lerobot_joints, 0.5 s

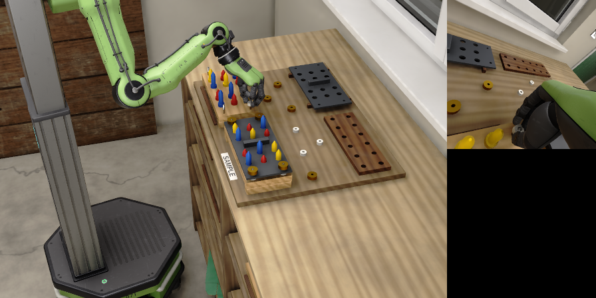R joints -2 31 117 -94 59, 434 -365 91, 0 0 -100, 61 -79 0, 10, tips 14 32 125, 24 57 126, 6 58 126, -10 41 59. Torso joints 854. Base. Camera -201 -1744 1060, 29 74 -60, 92 -39 -4
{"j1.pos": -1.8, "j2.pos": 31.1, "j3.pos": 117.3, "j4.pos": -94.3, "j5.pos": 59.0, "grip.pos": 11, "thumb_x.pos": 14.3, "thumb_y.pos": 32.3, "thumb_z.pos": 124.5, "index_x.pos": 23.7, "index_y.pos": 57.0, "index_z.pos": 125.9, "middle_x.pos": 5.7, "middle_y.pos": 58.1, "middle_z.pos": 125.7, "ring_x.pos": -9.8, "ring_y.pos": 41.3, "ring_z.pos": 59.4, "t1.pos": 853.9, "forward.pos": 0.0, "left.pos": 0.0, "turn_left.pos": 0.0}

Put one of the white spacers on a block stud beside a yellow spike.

{"j1.pos": -3.1, "j2.pos": 30.5, "j3.pos": 115.5, "j4.pos": -90.3, "j5.pos": 57.8, "grip.pos": 0, "thumb_x.pos": 14.4, "thumb_y.pos": 38.1, "thumb_z.pos": 123.2, "index_x.pos": 23.1, "index_y.pos": 53.9, "index_z.pos": 124.8, "middle_x.pos": 5.6, "middle_y.pos": 55.6, "middle_z.pos": 124.8, "ring_x.pos": -9.8, "ring_y.pos": 41.3, "ring_z.pos": 59.3, "t1.pos": 853.9, "forward.pos": 0.0, "left.pos": 0.0, "turn_left.pos": 0.0}
